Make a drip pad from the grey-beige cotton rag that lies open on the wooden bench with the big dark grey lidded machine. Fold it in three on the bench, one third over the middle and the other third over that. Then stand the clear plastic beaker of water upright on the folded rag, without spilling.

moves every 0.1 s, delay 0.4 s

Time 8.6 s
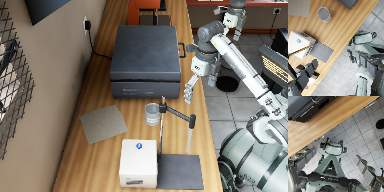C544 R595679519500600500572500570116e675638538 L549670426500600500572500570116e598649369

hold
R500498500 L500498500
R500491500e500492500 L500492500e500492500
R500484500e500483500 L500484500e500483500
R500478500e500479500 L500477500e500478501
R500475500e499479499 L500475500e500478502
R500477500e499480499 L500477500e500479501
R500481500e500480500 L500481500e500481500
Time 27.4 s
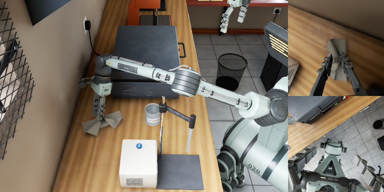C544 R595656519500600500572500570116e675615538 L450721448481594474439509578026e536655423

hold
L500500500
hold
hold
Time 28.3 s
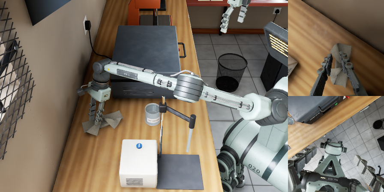C544 R595656519500600500572500570116e675615538 L448720442479595478428500569026e536654416

Le505491516
Le505492516
hold
hold
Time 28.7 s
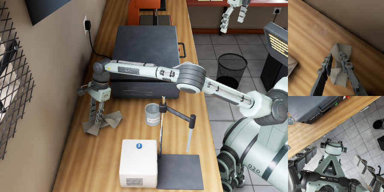C544 R595656519500600500572500570116e675615538 L448720442479595478428500569026e539649422

hold
L501501495500501500500
L502502489499504501503
L502506484499506501500e503496479
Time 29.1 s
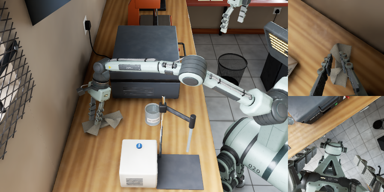C544 R595656519500600500572500570116e675615538 L448720442478595478428500570026e541646428

L502510483499507501500e501500473
L501516489500505500500e498505478
L500520496500502500500e495509487
L500519499e495510492
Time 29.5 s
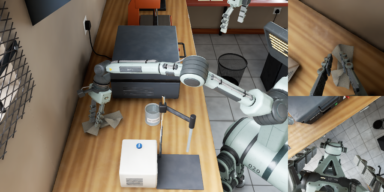C544 R595656519500600500572500570116e675615538 L449721439477595478431500572026e541645425

L500515500e496508495
L500511500e497507496
L500508500500500500493e497506496
L500504500
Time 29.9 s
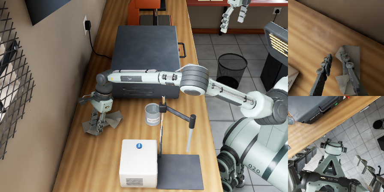C544 R595656519500600500572500570116e675615538 L449728435475594479435500576029e540647416

L499503501500500500486
L498503502
L498503503500500499480
L498503502
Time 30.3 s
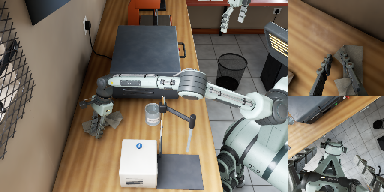C544 R595656519500600500572500570116e675615538 L449732435475594479435500576029e539650414

L497503502
L497503502500500500495
L497503503
L497503503
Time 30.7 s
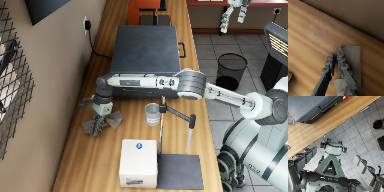C544 R595656519500600500572500570116e675615538 L448732436475595479435500576007e538651415

L498502502
L497497502498501499500
L496491503496503498500
L494485506494505498500
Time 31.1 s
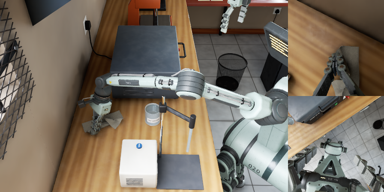C544 R595656519500600500572500570116e675615538 L447733437475594479435500576000e538652416

L492482508491507498500e495510519
L489487510489510498500
L486495512490512499500
L485502514491514502500
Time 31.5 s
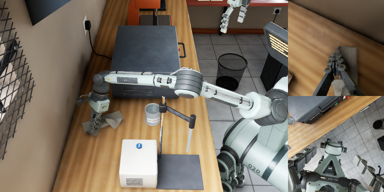C544 R595656519500600500572500570116e675615538 L446730438476594476438504578000e537653419

L486507513493514504500e497508507
L490508510496511503500
L494508505499506502500
L497504503500503501500
